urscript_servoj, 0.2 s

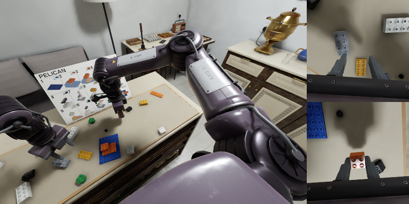R joints 105 21 -115 84 -72 16 -108, 540 -110 76, 0 0 -100, 98 -18 0, 31. L joints 114 34 -125 103 -65 15 16, 486 171 74, 0 -1 -100, 65 -76 0, 50. Torso joints 710. Base. Camera 123 -44 581, 56 -38 -73, -56 -83 0
servoj([1.8380, 0.3740, -2.0126, 1.4585, -1.2546, 0.2788, -1.8877]) # right
rq_move(184) # right
servoj([1.9951, 0.5954, -2.1829, 1.7895, -1.1358, 0.2611, 0.2777]) # left
rq_move(140) # left
set_torso([0.710])
set_base([0.000, 0.000, 0.0000])

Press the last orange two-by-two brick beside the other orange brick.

servoj([1.8667, 0.3448, -1.9923, 1.6163, -1.2390, 0.2577, -1.6767]) # right
rq_move(255) # right
servoj([1.9998, 0.6794, -2.2216, 1.6999, -1.1587, 0.2736, -0.1313]) # left
set_base([0.000, 0.000, -0.0002])
